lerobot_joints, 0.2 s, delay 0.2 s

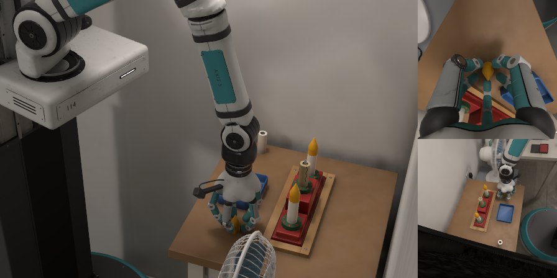R joints -16 48 114 0 18 -84, 496 123 33, 0 0 -100, -17 98 0, 38, tips 0 -27 146, 26 -9 146, 16 22 146, -16 22 146, -26 -8 146. Torso joints 766. Camera 1155 -908 1125, -48 66 -58, 80 59 2
{"j1.pos": -15.7, "j2.pos": 48.4, "j3.pos": 113.8, "j4.pos": -0.4, "j5.pos": 17.6, "j6.pos": -83.9, "grip.pos": 24, "thumb_x.pos": 0.0, "thumb_y.pos": -26.5, "thumb_z.pos": 146.3, "index_x.pos": 25.9, "index_y.pos": -8.6, "index_z.pos": 146.0, "middle_x.pos": 15.8, "middle_y.pos": 21.6, "middle_z.pos": 146.4, "ring_x.pos": -16.0, "ring_y.pos": 21.9, "ring_z.pos": 146.2, "little_x.pos": -25.8, "little_y.pos": -8.4, "little_z.pos": 146.0, "t1.pos": 765.8}

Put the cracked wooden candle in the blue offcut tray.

{"j1.pos": -16.5, "j2.pos": 39.4, "j3.pos": 116.1, "j4.pos": -0.3, "j5.pos": 24.4, "j6.pos": -83.2, "grip.pos": 24, "thumb_x.pos": 0.0, "thumb_y.pos": -26.7, "thumb_z.pos": 146.3, "index_x.pos": 26.1, "index_y.pos": -8.6, "index_z.pos": 146.0, "middle_x.pos": 15.5, "middle_y.pos": 21.2, "middle_z.pos": 146.4, "ring_x.pos": -15.4, "ring_y.pos": 21.1, "ring_z.pos": 146.2, "little_x.pos": -25.9, "little_y.pos": -8.6, "little_z.pos": 146.0, "t1.pos": 765.7}
